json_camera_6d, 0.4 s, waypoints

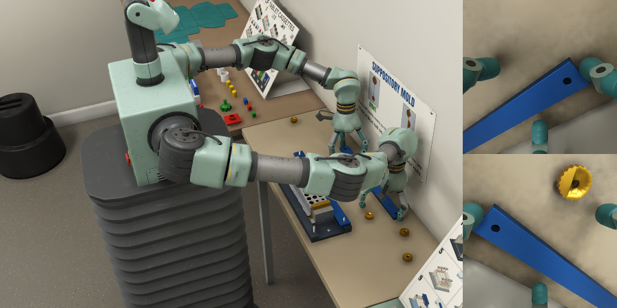R 446 142 1618, 3 73 69, -53 -57 63, 110, tips 0 -63 147, 54 31 147, -54 31 147. L 378 -10 1829, 11 85 51, -6 -51 86, 80, tips 0 48 147, 42 -24 147, -42 -24 147. Base. Camera 1164, -10 -79 -61
{"right": {"position": [0.446, 0.142, 1.618], "rotation": [-0.848, 0.385, -0.364, -0.529, -0.570, 0.628], "gripper": 0.110, "thumb": [0.000, -0.063, 0.147], "index": [0.054, 0.031, 0.147], "middle": [-0.054, 0.031, 0.147]}, "left": {"position": [0.378, -0.010, 1.829], "rotation": [-0.992, 0.123, 0.001, -0.061, -0.506, 0.860], "gripper": 0.080, "thumb": [0.000, 0.048, 0.147], "index": [0.042, -0.024, 0.147], "middle": [-0.042, -0.024, 0.147]}, "base": [0.000, 0.000, 0.000]}

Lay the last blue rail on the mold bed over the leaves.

{"right": {"position": [0.437, 0.136, 1.629], "rotation": [-0.848, 0.385, -0.364, -0.529, -0.571, 0.628], "gripper": 0.110, "thumb": [0.000, -0.062, 0.146], "index": [0.054, 0.032, 0.147], "middle": [-0.055, 0.031, 0.147]}, "left": {"position": [0.371, -0.011, 1.832], "rotation": [-0.992, 0.123, 0.002, -0.061, -0.505, 0.861], "gripper": 0.080, "thumb": [0.000, 0.048, 0.147], "index": [0.042, -0.024, 0.147], "middle": [-0.041, -0.024, 0.147]}, "base": [0.000, 0.000, 0.000]}
